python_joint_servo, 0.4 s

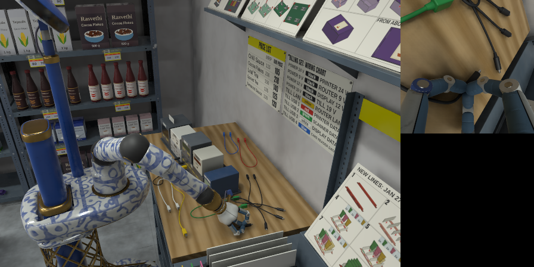R joints 82 58 42 108 28 -7 -21, 511 -369 858, 64 -15 -75, 17 -93 33, 1, tips 0 -10 132, 5 3 130, -8 6 132. Torso joints 568. Base. Camera -40 -1182 1790, 36 81 -46, 91 -42 -2
arm.servo_j([1.425, 1.017, 0.736, 1.881, 0.486, -0.131, -0.359])
arm.gripper.move(0.001)
arm.move_thumb(0.000, -0.010, 0.132)
arm.move_index(0.005, 0.003, 0.130)
arm.move_middle(-0.008, 0.006, 0.132)
torso.move(0.568)
base.move(0.000, 0.000, 0.000)

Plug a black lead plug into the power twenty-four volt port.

arm.servo_j([1.425, 1.021, 0.736, 1.879, 0.482, -0.131, -0.358])
arm.gripper.move(0.000)
arm.move_thumb(0.000, -0.001, 0.126)
arm.move_index(-0.005, -0.003, 0.123)
arm.move_middle(0.004, -0.002, 0.122)
